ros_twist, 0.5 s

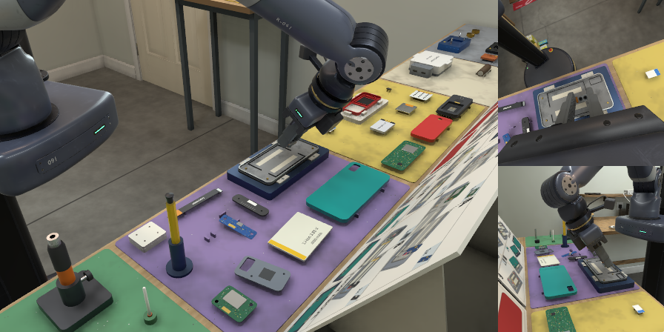R 515 210 56, -52 20 -83, 37 93 -1, 23. Base. Camera 713 -456 449, -33 77 -55, 92 38 -1

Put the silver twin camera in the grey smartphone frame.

twist: {linear: {x: -0.034, y: 0.080, z: -0.013}, angular: {x: 0.00, y: 0.00, z: 0.09}}
gripper: {position: 0.019}
cmd_vel: {linear: {x: 0.000, y: 0.000}, angular: {z: 0.000}}
